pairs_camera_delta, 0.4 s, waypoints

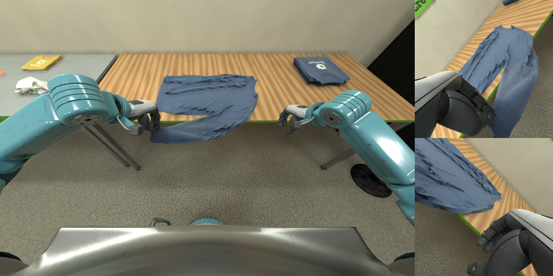R 301 -39 542, 0 57 82, -1 -82 57, 30, tips 15 24 125, 21 69 126, 4 69 126. L -174 -30 452, 0 58 82, -26 79 -55, 0, tips 16 -44 123, 19 -57 125, 4 -51 123. Base. Head 0 55. Camera 585, 0 -57 -82

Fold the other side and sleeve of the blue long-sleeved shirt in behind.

R: position x=+0 y=+0 z=+0 rotation rx=+0.1 ry=+0.0 rz=+0.0 thumb thumb_x=+0 thumb_y=+0 thumb_z=+0 middle middle_x=+0 middle_y=+0 middle_z=+0 | L: position x=-15 y=-56 z=-6 rotation rx=+0.0 ry=-2.5 rz=-2.8 thumb thumb_x=+3 thumb_y=-25 thumb_z=-13 index index_x=+1 index_y=+22 index_z=-10 middle middle_x=+1 middle_y=+6 middle_z=-3 | base forward=+1 left=+0 turn_left=+0.0 | head pan=-0.1 tilt=+0.0
